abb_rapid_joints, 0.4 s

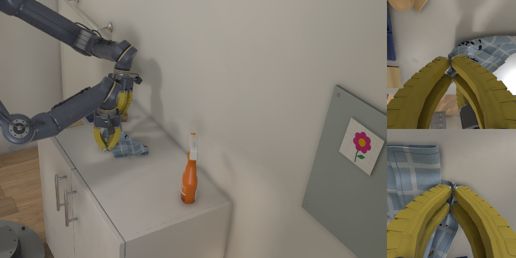R joints 49 4 -61 78 89 -127 -10, 584 39 804, 0 0 -100, -92 -40 0, 1. L joints 46 31 -47 98 106 -118 -25, 580 154 880, -1 -29 -96, 91 -39 11, 0. Camera 1129 -1434 1907, -13 83 -54, 97 21 9
T_ROB_R: MoveAbsJ [49.5,4.1,-60.7,78.5,89.2,-126.7,-9.7], vmax, fine, tool0;
T_ROB_R: g_MoveTo 0.6;
T_ROB_L: MoveAbsJ [46.1,31.4,-47.2,98.4,106.5,-117.9,-24.9], vmax, fine, tool0;
T_ROB_L: g_MoveTo 0.3;

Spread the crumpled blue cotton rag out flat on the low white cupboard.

T_ROB_R: MoveAbsJ [50.5,5.6,-61.5,82.1,92.3,-129.1,-1.1], vmax, fine, tool0;
T_ROB_R: g_MoveTo 1.3;
T_ROB_L: MoveAbsJ [48.2,31.0,-48.3,98.7,107.4,-118.9,-23.9], vmax, fine, tool0;
T_ROB_L: g_MoveTo 0.9;
